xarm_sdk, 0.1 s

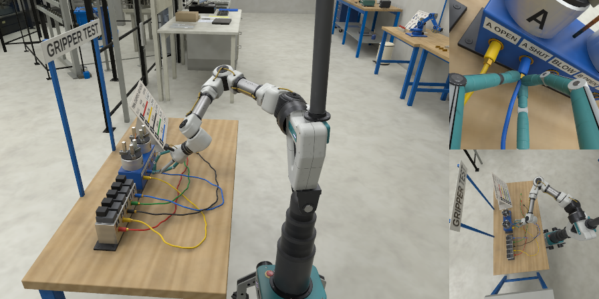R 617 -270 58, 73 -21 -65, -22 -97 8, 1, tips 0 -13 197, 0 2 196, -7 1 200. Base. Camera 386 1064 917, -6 -87 -49, -100 6 1
arm.set_servo_cartesian([616.6, -269.8, 58.4, 173.2, -49.2, -7.4])
arm.set_gripper_position(5)
arm.move_thumb(0.0, -12.6, 197.1)
arm.move_index(0.0, 1.6, 196.4)
arm.move_middle(-6.5, 1.3, 199.7)
base.move(0.0, 0.0, 0.0)

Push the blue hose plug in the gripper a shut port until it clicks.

arm.set_servo_cartesian([609.7, -269.5, 55.8, 173.3, -49.6, -7.9])
arm.set_gripper_position(46)
arm.move_thumb(0.0, -3.5, 194.7)
arm.move_index(-12.3, -7.1, 191.6)
arm.move_middle(13.2, -7.5, 191.2)
base.move(0.3, 0.0, 0.0)
